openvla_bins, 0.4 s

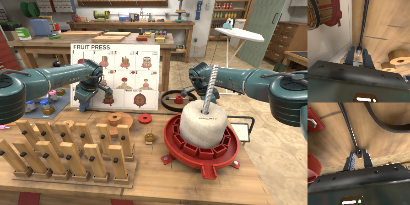R 256 49 632, 42 77 48, 7 -55 83, 24. L -321 23 664, -42 71 56, -19 54 -82, 24. Base. Head 2 33. Camera 403, 0 -84 -55

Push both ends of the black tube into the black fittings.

128 128 128 128 128 128 55 128 127 124 128 128 128 56 128 128 128 128 128
